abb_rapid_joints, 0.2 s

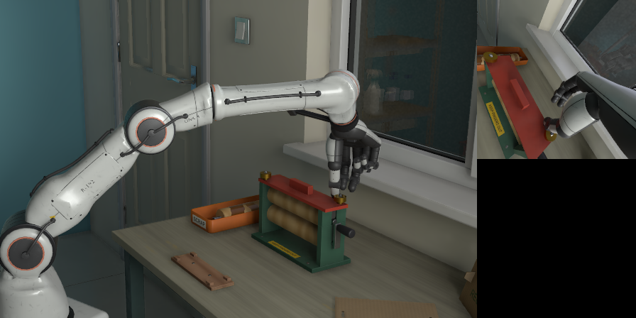R joints 43 41 46 5 85 -80, 674 -420 944, -1 0 -100, 99 14 -1, 44, tips 29 35 177, 33 101 178, 9 100 178, -14 57 94, -30 55 84. Torso joints 312. Base. Camera -839 -1187 1485, 78 56 -27, 58 -81 1
MoveAbsJ [43.5,40.9,45.7,5.3,84.5,-80.0], vmax, fine, tool0;
g_MoveTo 44.2;
Set_thumb [28.5,34.9,176.7];
Set_index [33.4,100.6,177.6];
Set_middle [9.1,100.2,177.6];
Set_ring [-13.8,57.2,94.1];
Set_little [-30.1,55.4,84.3];
Set_torso [311.8];
Set_base [0.0,0.0,0.0];

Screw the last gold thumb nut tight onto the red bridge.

MoveAbsJ [44.5,46.7,36.1,3.6,90.9,-84.3], vmax, fine, tool0;
g_MoveTo 43.5;
Set_thumb [20.5,35.9,175.7];
Set_index [33.4,100.7,177.6];
Set_middle [9.1,100.3,177.6];
Set_little [-30.5,55.3,84.4];
Set_base [-0.1,-0.3,0.0];
